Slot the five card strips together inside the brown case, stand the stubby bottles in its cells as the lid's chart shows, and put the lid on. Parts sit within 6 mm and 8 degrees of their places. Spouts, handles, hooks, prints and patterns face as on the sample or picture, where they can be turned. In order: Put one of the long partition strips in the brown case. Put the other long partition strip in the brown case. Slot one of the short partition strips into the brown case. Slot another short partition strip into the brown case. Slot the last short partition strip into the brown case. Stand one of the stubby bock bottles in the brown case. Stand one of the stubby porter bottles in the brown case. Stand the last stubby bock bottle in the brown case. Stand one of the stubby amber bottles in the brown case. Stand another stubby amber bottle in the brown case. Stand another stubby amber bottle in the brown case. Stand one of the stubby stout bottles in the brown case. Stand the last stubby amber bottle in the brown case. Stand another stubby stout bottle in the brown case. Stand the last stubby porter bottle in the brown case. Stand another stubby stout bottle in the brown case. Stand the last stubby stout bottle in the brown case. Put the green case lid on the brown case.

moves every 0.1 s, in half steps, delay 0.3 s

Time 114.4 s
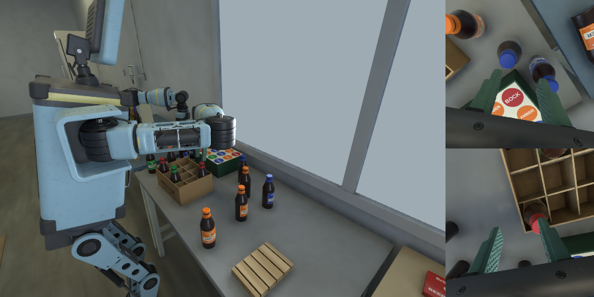C525 R469616474491599493439500580047e497556404 L431615571490599502522500598047e360558567

R512510395
R512510395497500503500
R514510396
R514510396495500503500
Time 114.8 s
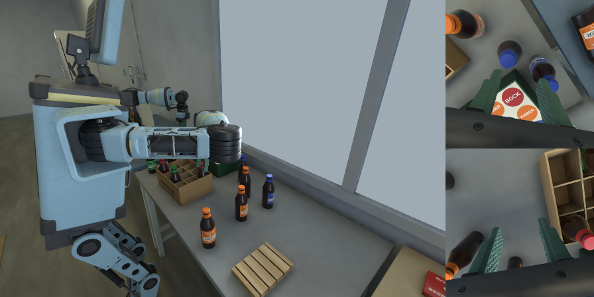C525 R472618452489599492439500580047e499557382 L431615571490599502522500598047e360558567

R514510396
R513510398497500503500
R513510398
R513508406498500501500
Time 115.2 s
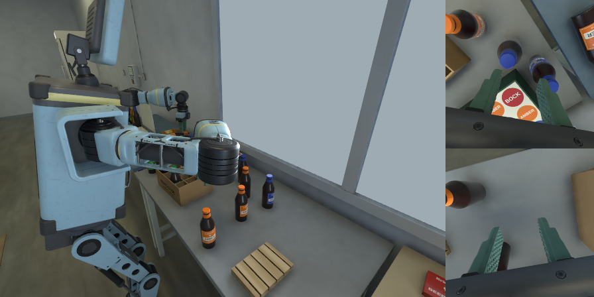C525 R475620429487599491440500580047e494558358 L431615571490599502522500598047e360558567

R510508418
R508506440498500501500
R506502464
R504500485
